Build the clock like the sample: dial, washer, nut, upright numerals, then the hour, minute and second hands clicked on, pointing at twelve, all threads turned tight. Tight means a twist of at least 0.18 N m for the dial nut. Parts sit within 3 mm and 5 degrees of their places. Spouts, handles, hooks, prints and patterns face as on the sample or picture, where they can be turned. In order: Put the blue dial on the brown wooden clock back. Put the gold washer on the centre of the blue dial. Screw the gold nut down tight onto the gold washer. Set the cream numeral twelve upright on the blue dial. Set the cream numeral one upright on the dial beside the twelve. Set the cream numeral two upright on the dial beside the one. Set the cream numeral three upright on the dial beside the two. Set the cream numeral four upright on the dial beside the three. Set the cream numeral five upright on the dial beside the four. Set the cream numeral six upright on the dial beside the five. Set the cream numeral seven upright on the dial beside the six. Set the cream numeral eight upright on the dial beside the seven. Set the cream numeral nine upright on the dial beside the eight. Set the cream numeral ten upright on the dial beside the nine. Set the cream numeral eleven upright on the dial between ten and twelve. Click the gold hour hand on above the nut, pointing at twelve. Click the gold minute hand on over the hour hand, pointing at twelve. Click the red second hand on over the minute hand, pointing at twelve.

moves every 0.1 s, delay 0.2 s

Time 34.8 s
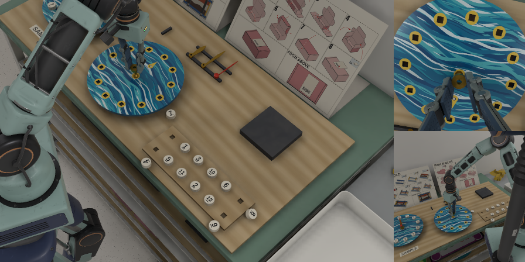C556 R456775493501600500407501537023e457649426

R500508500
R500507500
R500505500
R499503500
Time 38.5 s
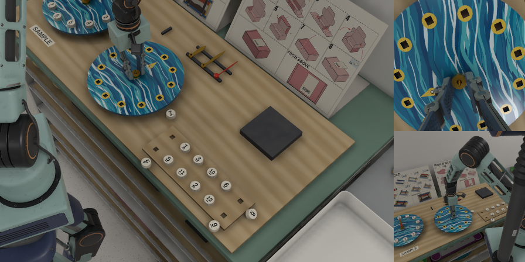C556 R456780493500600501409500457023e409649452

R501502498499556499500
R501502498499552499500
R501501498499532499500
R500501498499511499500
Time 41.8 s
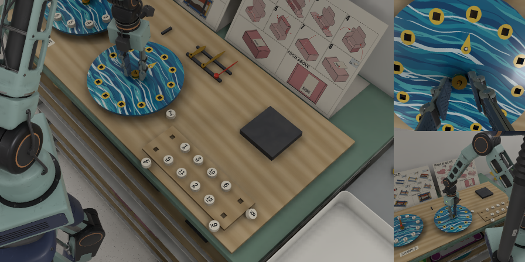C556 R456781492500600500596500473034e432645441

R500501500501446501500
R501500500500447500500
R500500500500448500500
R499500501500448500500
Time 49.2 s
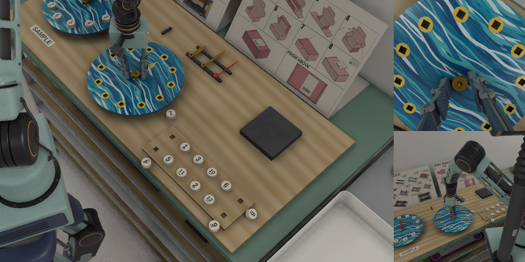C556 R456781492500600500400500495033e405651454

R500500501500448500500e514494493
R500500500500447501500
R500500500500447501500
R500500499500447501500
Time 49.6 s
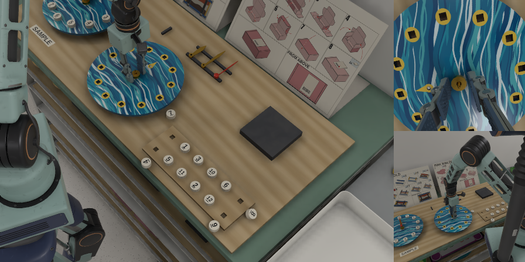C556 R456781493501600500435500424033e412648451

R500500500500447501500
R500500500500447501500
R500500500500447501500
R500500500500447501500
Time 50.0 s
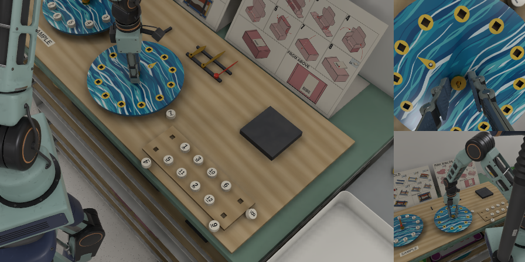C556 R456781493500600500509500400033e420646447

R500500500501447501500e514498493
R500500500501447501500
R499500500500447500500
R500500501500446500500
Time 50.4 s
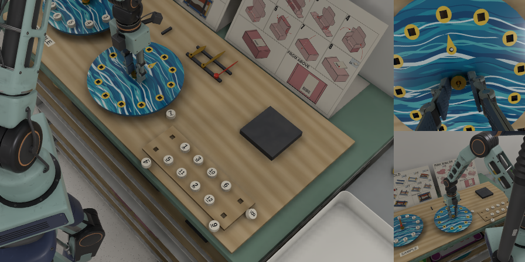C556 R456781492500600500577501437033e427645444

R500500500500448501500
R501500500500448501500
R500500500501447501500
R500500500501448500500
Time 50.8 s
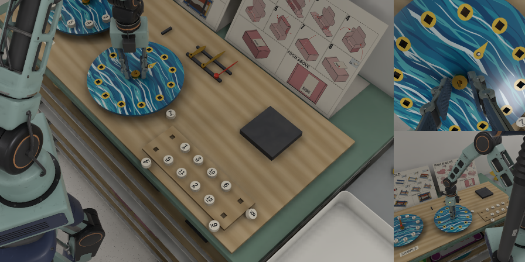C556 R456781492500600500599500512033e434645441

R500500500500447500500
R500500500500447500500
R500500500500447501500
R500500500500447501500
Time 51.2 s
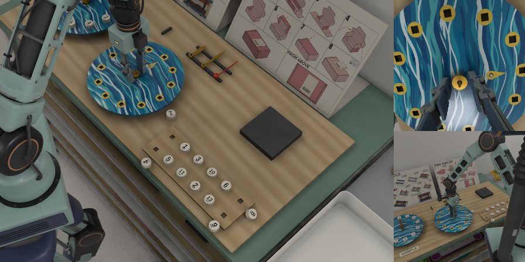C556 R456781492500600500561500580033e441646437

R500500501501447501500
R500500501501448500500
R500499500501446500500e513505493
R499500500500447500500
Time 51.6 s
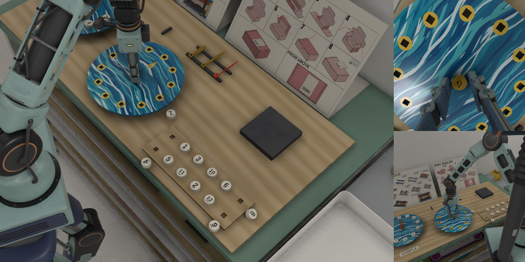C556 R456781493500600500485500599033e449648433

R499500500500447500500
R500500500500447501500
R500500500500447501500
R500500500501460500500
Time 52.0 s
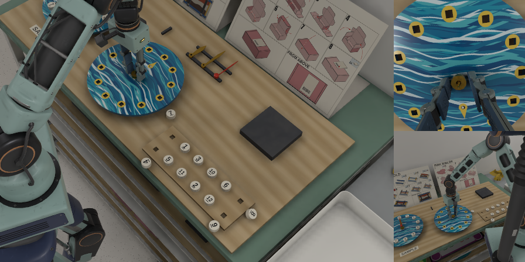C556 R456781493501600500418501558033e455650430

R500500501501480500500
R500500500
hold
hold
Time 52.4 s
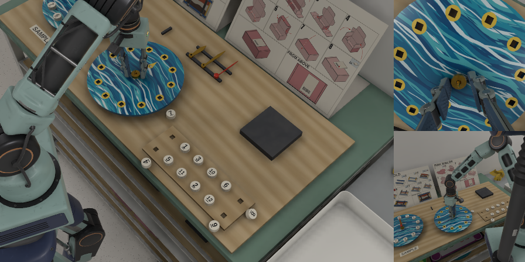C556 R456781493500600500401500513033e461654427

R500500500500501500488
hold
hold
hold
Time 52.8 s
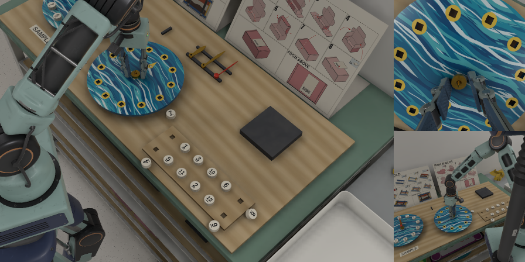C556 R456781493500600500401500514030e461654427

hold
R500500500500500500494
R500500500500511500500
R500500500500533500500
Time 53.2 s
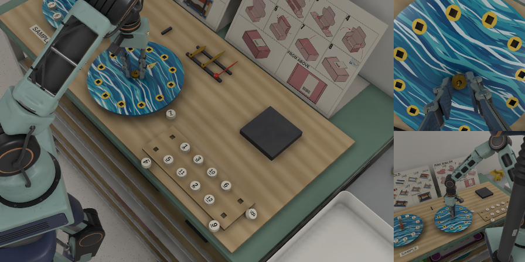C556 R456781493500600500401500515025e461654427

R499500500499548500500
R499500500499552500500
R499500500499553500500
R499500499500553499500
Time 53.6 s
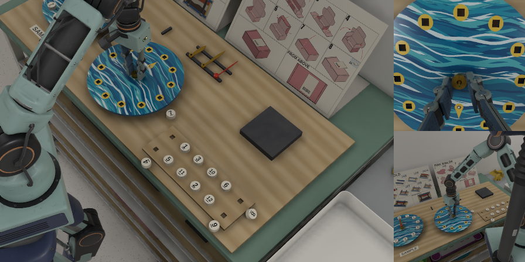C556 R456781493500600500421500561025e457652429

R499501499499552499500
R499501500499553500500
R499501500499554500500
R499501500499553500500
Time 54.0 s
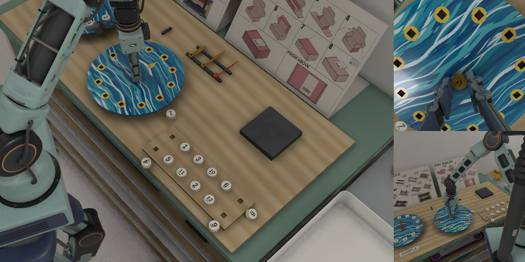C556 R457781492500600500488500599025e450648433

R499501500499553500500
R499501499499553500500
R500501499499553499500e480497510
R500501499499552499500
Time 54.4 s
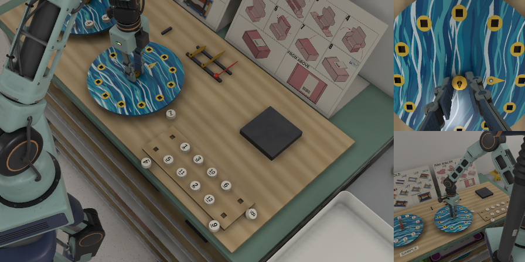C556 R456781493500600500563500578024e443646436

R500501499499553500500
R500501498499553500500
R500501498499553499500
R500501498499552499500
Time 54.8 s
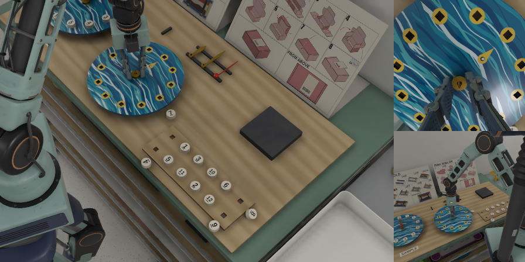C556 R456781493499600501600500509024e436645440

R500501498499553500500
R499501498499552500500
R499502498499553500500
R499502498499553500500
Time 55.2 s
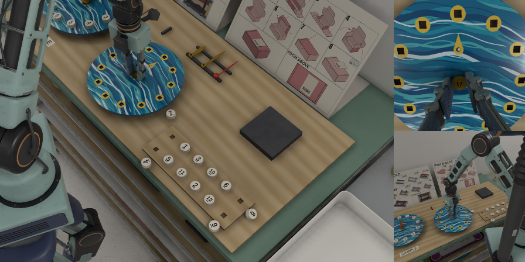C556 R456781493500600501577501436024e429645443

R499502498499553499500
R499502498499553499500e479505512
R499503499499546500500
R499503499499535500500
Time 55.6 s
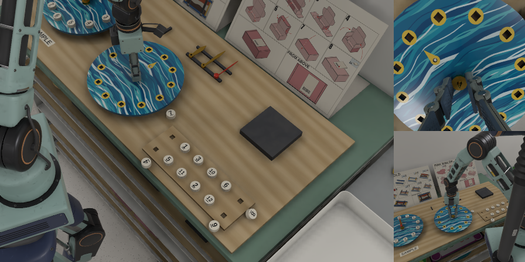C556 R456781493500600501507501400024e422645446

R499503499499528500500
R499503499499524500500
R499503499499524500500
R500503499499524500500
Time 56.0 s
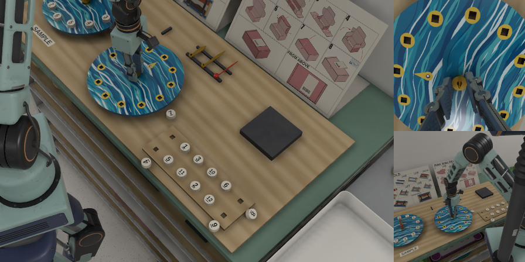C556 R456781493500600501457501410024e416647449

R500503499499524500500
R500503499499524500500
R500503499499524500500
R500503499499525500500
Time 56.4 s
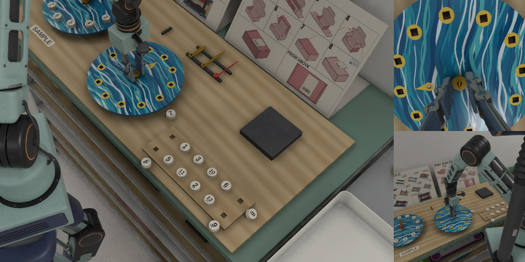C556 R456781493500600501428501431024e413648451

R500503499499525500500
R500503499499524500500
R500503499500521500500
R500500500500495500500
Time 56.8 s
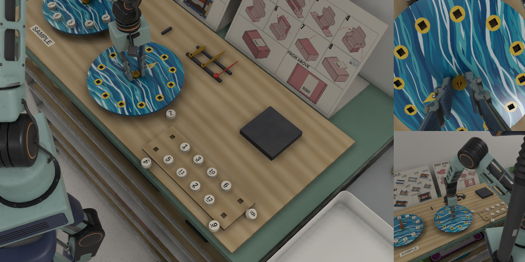C556 R456781493500600500408500462024e409649453

hold
hold
hold
hold
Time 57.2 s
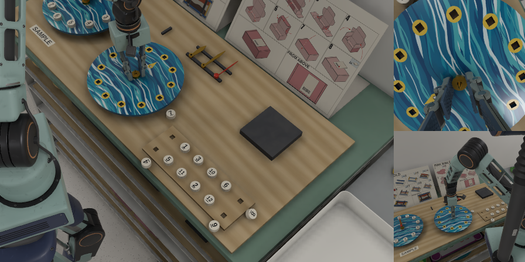C556 R456781493500600500407500463024e409649453

R500500500500501500490
R500500500500502500500
R500500500500503500500
R500500500500504500500
R500500500500504500500
R500500500500504500500
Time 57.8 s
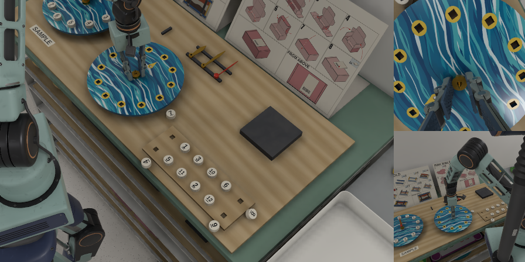C556 R456781493500600500407500464023e409650453

hold
hold
R500500500500502500515
hold
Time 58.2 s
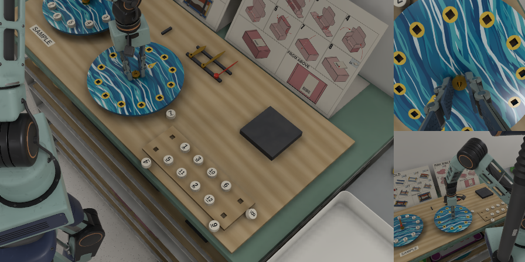C556 R456781493500600500405500468023e408650453

hold
hold
R501498500
R501487500
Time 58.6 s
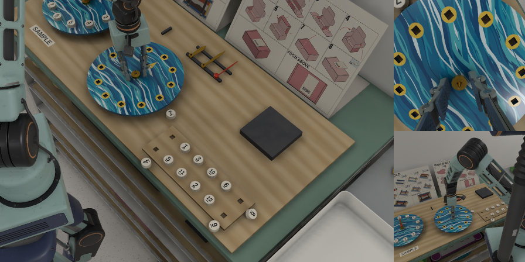C556 R456781493500600500405500469039e408650453

R501475498500499500500
R506475488500498500500
R514483474500496500500
R523488459500495500500
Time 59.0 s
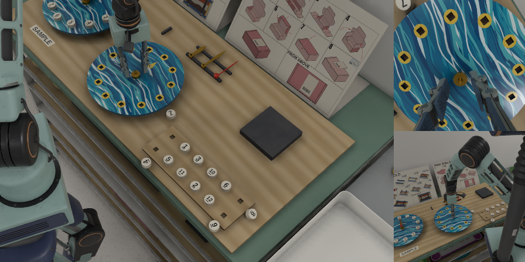C556 R456776492500600501405500469038e407647450

R528491449500493501500
R530494445499493501500
R530497445499494500500
R529498445499494500500
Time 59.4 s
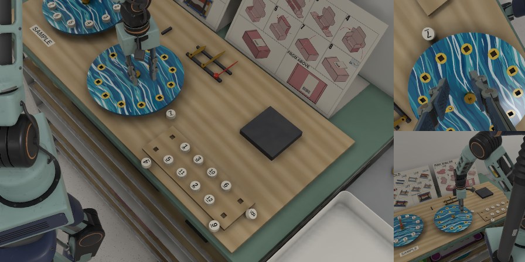C556 R465770476500600501408500461038e413639440

R529499444499493500500
R531500444500493500500e521496484
R530501445500494500500
R530502445499494500500
